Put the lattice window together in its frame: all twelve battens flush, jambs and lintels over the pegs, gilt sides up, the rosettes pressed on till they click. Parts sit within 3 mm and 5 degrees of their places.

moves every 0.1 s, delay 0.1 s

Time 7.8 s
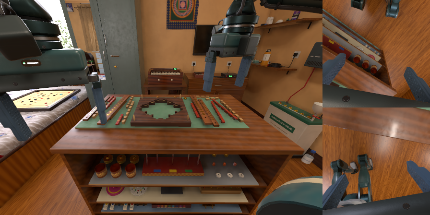C527 R545527333500600500593500538110e599493285 L457534295500600500408500462110e399513264 E477527

hold
R500498500 L500498500
R500492500e500492500 L500492500e500492500
R500484500e500484500 L500484500e500484500
R500478500e500478500 L500478500e500478500
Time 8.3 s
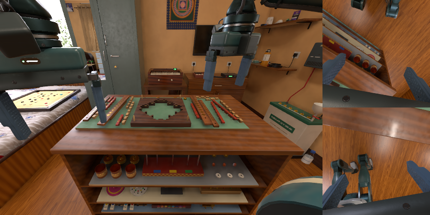C527 R545526333499600500593501538110e599494285 L457533295500600500408500462110e399514264 E477527

R500473500e498476500 L500474500e501476500
R500474500e498477500 L500474500e501476500
R500478500e499478500 L500477500e501478500
R500480500e500479500 L500479500e500479500
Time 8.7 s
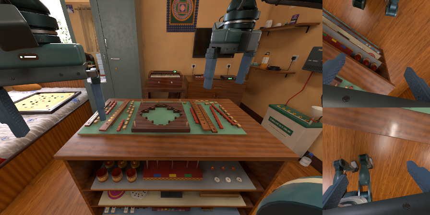C527 R545525333500600500593500538110e599493285 L457532295500600500408500462110e399513264 E477527

R500480500e501479500 L500480500e500480500
R500479500e500479500 L500479500e500479500
R500479500e500479500 L500480500e500479500
R500481500e501480500 L500481500e499480500
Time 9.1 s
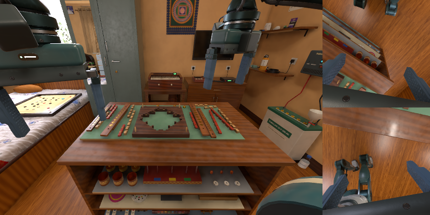C527 R545525333499600500593501538110e599494285 L457532295500600500408500462110e399513264 E477527

R500485500e502482501 L500485500e498482500
R500492500e502488501 L500492500e498489500
L500498500
hold
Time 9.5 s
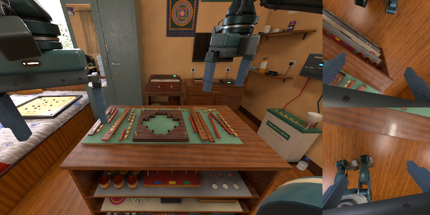C527 R545527333500600500593500538110e599493285 L457534295500600500408500462110e399513264 E477527

hold
hold
hold
R500503500e500503500 L500503500e500503500
R500510500e500510500 L500510500e500510500
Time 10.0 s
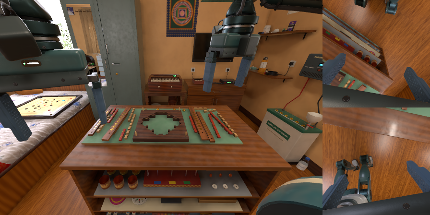C527 R545527333500600500593500538110e599493285 L457534295500600500408500462110e399513264 E477527

R500518500e500518500 L500518500e500518500
R500524500e501523500 L500524500e499523500
R500527500e502524501 L500527500e498525500
R500524500e501522500 L500524500e499523500
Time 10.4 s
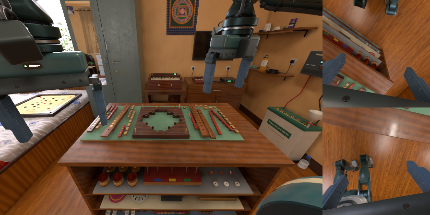C527 R545528333500600500593501538110e600492285 L457535295500600500408500462110e399512264 E477527

R500521500e500521500 L500521500e500521500
R500517500e499520499 L500517500e501519500
R500510500e498515499 L500510500e502513500
R500503500
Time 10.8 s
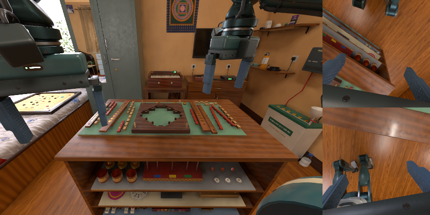C527 R545528333500600500593501538110e600493285 L457534295500600500408500462110e398513264 E477527

hold
hold
hold
hold
B501499497
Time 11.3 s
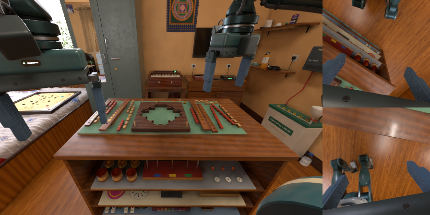C527 R545527333500600500593500538110e599493285 L457533295500600500408500462110e399513264 E477527

B504498490
B507496480
B511493470
B514491460
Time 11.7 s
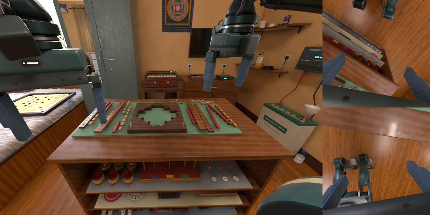C527 R545527333500600500593500538110e599493286 L457534295500600500408500462110e398513262 E477527

B518489451
B520487443
B523485436
B525484430
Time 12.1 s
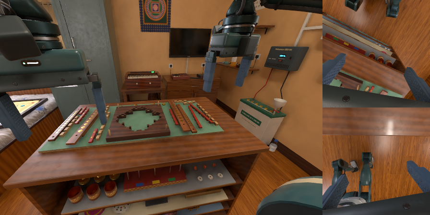C527 R545527333500600500593500538110e598493286 L457534295500600500408500462110e398513260 E477527

B527483425
B527481421
B528480419
B529480417
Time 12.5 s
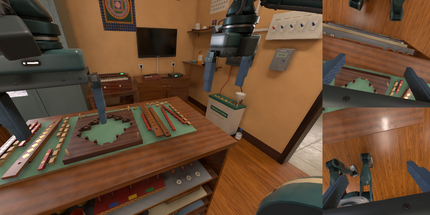C527 R545527333500600500593501538110e597493286 L457534295500600500408500462110e397513259 E477527

B529481417
B528481419
B527481421
B526482425
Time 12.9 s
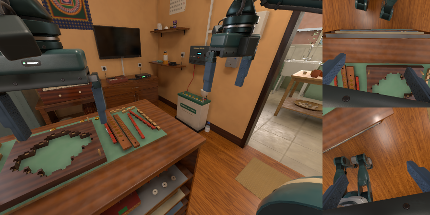C527 R545527333499600500593501538110e597493286 L457534295500600500408500462110e397513259 E477527

B525484431
B523486436
B520487443
B517489452
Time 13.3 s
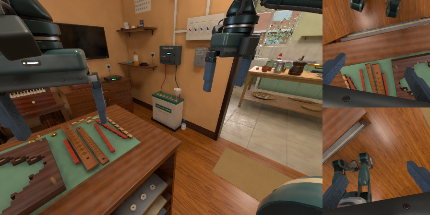C527 R545527333499600500593501538110e598493286 L457534295500600499408500462110e398513260 E477527

B514491461
B510494470
B507496480
B503498491
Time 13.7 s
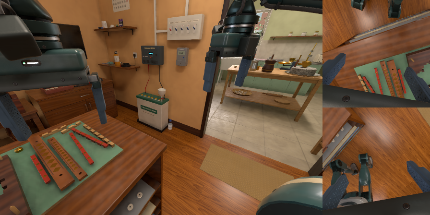C527 R545527333499600500593501538110e599493285 L457534295500600499408500462110e398513262 E477527

B501499497
B501500499
B502500497
B502499495
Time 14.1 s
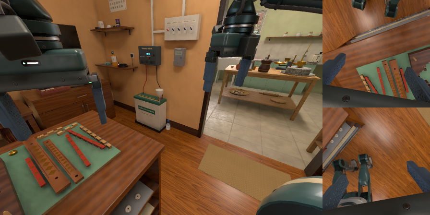C527 R545527333499600500593501538110e599493285 L457533295500600500408500462110e399513264 E477527

B502498492
B503498491
B504498490
B505497488
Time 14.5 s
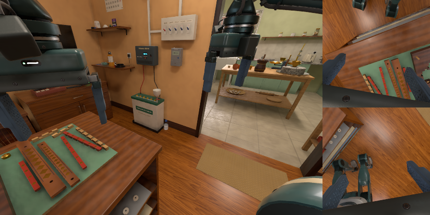C527 R545527333500600500593501538110e599493285 L457533295500600500408500462110e398513263 E477527

B505497487
B505497486
B505497485
B506496484
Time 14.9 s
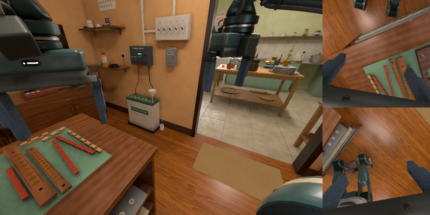C527 R545527333500600500593500538110e599493285 L457534295500600500408500462110e398513263 E477527

B506496483
B506496483
B506497482
B507497482
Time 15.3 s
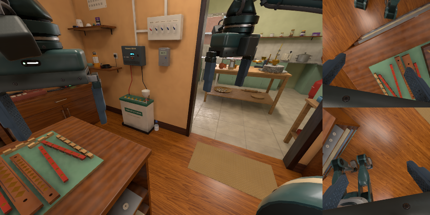C527 R545527333500600500593501538110e599493285 L457534295500600500408500462110e398513263 E477527

B507496482
B507496482
B506496482
B506496483
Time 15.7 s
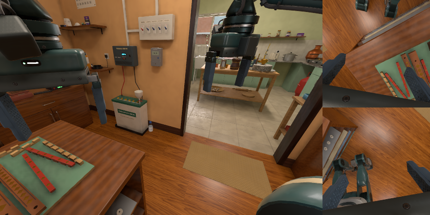C527 R545527333499600500593501538110e599493285 L457534295500600500408500462110e398513263 E477527

B506496484
B506497485
B505497485
B505497486
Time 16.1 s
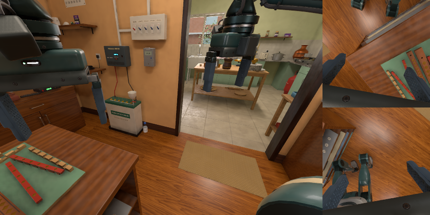C527 R545527333499600500593501538110e599493285 L457534295500600500408500462110e398513263 E477527

B505497487
B504498489
B503498491
B503498492
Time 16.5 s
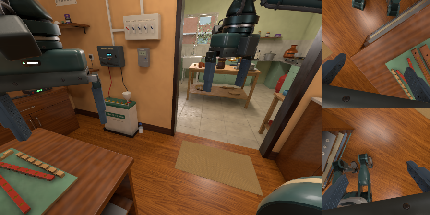C527 R545527333499600500593501538110e599493285 L457534295500600500408500462110e399513263 E477527

B502498493
B502499495
B501500497
hold
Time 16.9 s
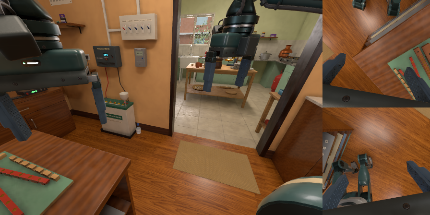C527 R545527333499600500593501538110e599493285 L457533295500600500408500462110e399513263 E477527

hold
B500500499
B501499498
hold
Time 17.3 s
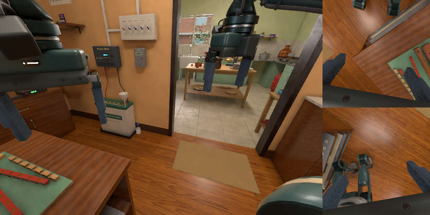C527 R545527333500600500593500538110e599493285 L457534295500600500408500462110e399513264 E477527

B501499498
B501500497
B502499496
B502499495
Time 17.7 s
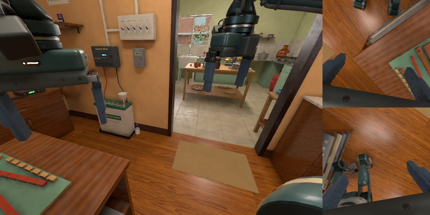C527 R545527333500600500593500538110e599493285 L457534295500600500408500462110e399513264 E477527

B502499495
B502499495
B502499494
B502499493
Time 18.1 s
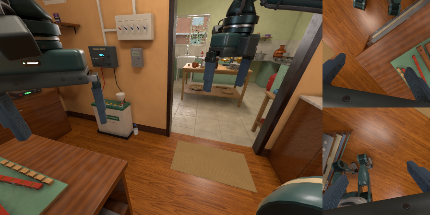C527 R545527333500600500593500538110e599493285 L457534295500600500408500462110e399513263 E477527

B502498493
B503498493
B503498493
B503499492
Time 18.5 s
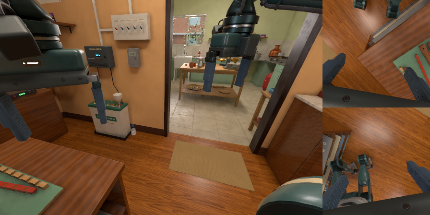C527 R545527333499600500593501538110e599493285 L457533295500600500408500462110e399513263 E477527

B503499492
B503498491
B503498491
B503498491
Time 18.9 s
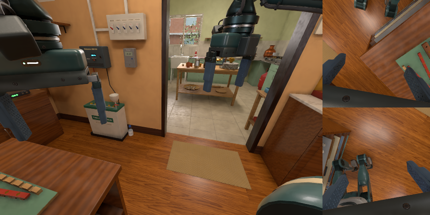C527 R545527333500600500593500538110e599493285 L457534295500600500408500462110e399513263 E477527

B503498491
B503498491
B503498491
B504498491
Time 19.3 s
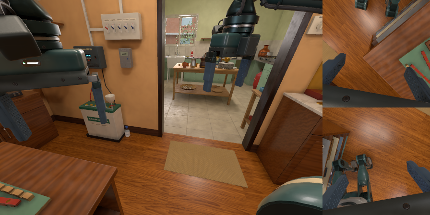C527 R545527333499600500593501538110e599493285 L457534295500600500408500462110e399513263 E477527

B504498491
B503498491
B503498491
B503498491
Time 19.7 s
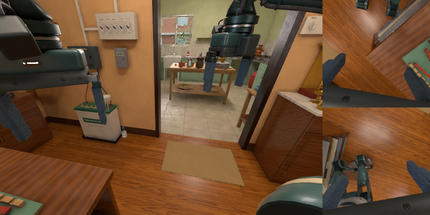C527 R545527333500600500593501538110e599493285 L457534295500600500408500462110e399513263 E477527

B503498491
B503498492
B503499492
B503499492
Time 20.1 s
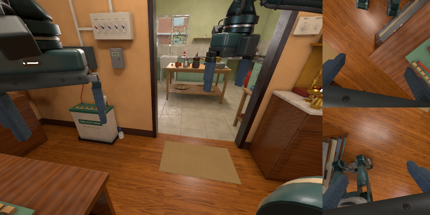C527 R545527333499600500593501538110e599493285 L457534295500600500408500462110e399513263 E477527

B503498492
B503498493
B502499494
B502499494
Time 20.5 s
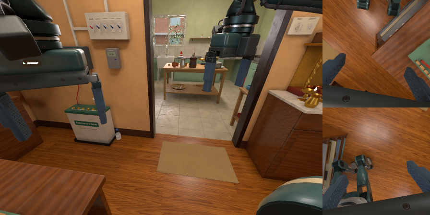C527 R545527333499600500593501538110e599493285 L457534295500600500408500462110e398513263 E477527

B502499494
B502499495
B502499496
B502499496
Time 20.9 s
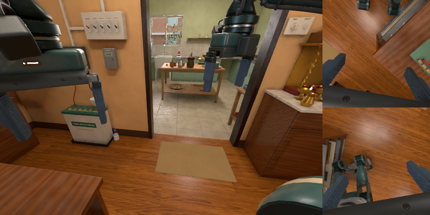C527 R545527333500600500593501538110e599493285 L457534295500600500408500462110e399513263 E477527

B501499496
B501499497
B501499498
hold
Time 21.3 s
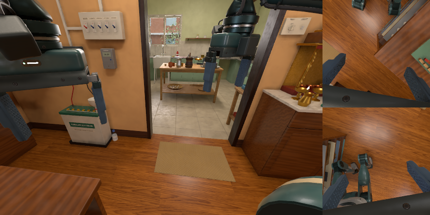C527 R545527333499600500593501538110e599493285 L457533295500600500408500462110e399513264 E477527

B500500499
hold
B502499494
B505497487
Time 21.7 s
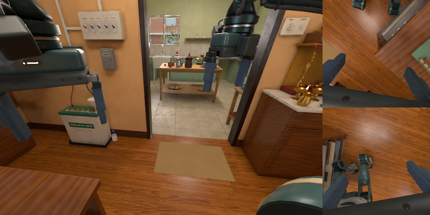C527 R545527333500600500593500538110e599493285 L457534295500600500408500462110e399513264 E477527

B506497485
hold
hold
hold
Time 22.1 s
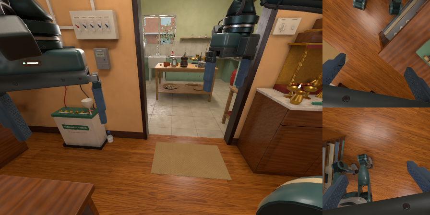C527 R545527333499600500593501538110e599493285 L457534295500600499408500462110e399513264 E477527

hold
hold
E503500
E517501
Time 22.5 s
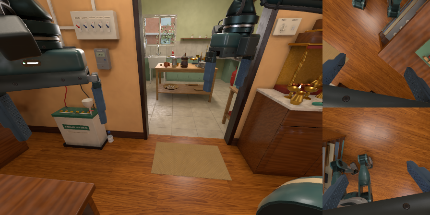C527 R545527333500600500593501538110e599493285 L457534295500600500408500462110e399513264 E477527

E543504
E574506
E604509
E630511
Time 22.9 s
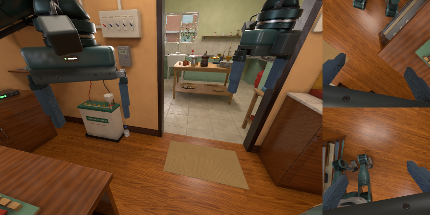C528 R565526322500600500598500519110e609493265 L471533302500600500402500480110e408513283 E488528

E649513
E661513
E663514
E656513
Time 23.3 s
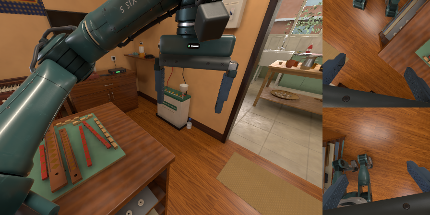C531 R608525266500600500591500458110e610492194 L521532305500600500409500542110e458512326 E524531

E641512
E618510
E589507
E555504
